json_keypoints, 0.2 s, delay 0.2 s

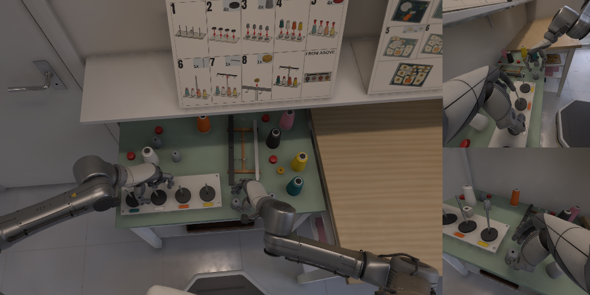R 445 -79 798, 0 40 -91, 100 0 0, 40, tips 14 22 134, 26 79 135, 6 79 135, -11 44 71. L 454 161 904, -29 -19 -94, -57 82 0, 39, tips 13 -13 128, 16 -89 129, 7 -47 80, -11 -44 71. Base. Camera 151 -5 1884, 41 -3 -91, -8 -100 0
{"right": {"points": [445.6, -127.3, 907.8, 415.1, -78.7, 798.1, 475.5, -78.9, 797.9], "thumb": [14.0, 22.4, 133.8], "index": [25.6, 79.0, 135.5], "middle": [6.4, 79.0, 135.3], "ring": [-10.6, 43.8, 70.9]}, "left": {"points": [488.0, 184.5, 1016.2, 437.0, 185.3, 903.6, 470.5, 136.9, 903.5], "thumb": [12.9, -12.7, 128.0], "index": [16.4, -88.6, 129.3], "middle": [7.1, -46.9, 79.7], "ring": [-10.7, -43.7, 71.1]}, "base": [0.0, 0.0, 0.000]}

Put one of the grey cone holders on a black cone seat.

{"right": {"points": [446.0, -125.9, 876.6, 424.1, -77.5, 766.9, 467.4, -77.7, 766.7], "thumb": [15.0, 31.6, 133.8], "index": [25.7, 68.1, 135.5], "middle": [6.4, 68.4, 135.3], "ring": [-10.7, 44.2, 70.5]}, "left": {"points": [488.1, 184.5, 1016.1, 437.0, 185.6, 903.6, 470.7, 136.8, 903.4], "thumb": [13.5, -12.3, 127.6], "index": [16.5, -88.0, 129.6], "middle": [7.2, -46.9, 79.8], "ring": [-10.7, -44.0, 70.7]}}
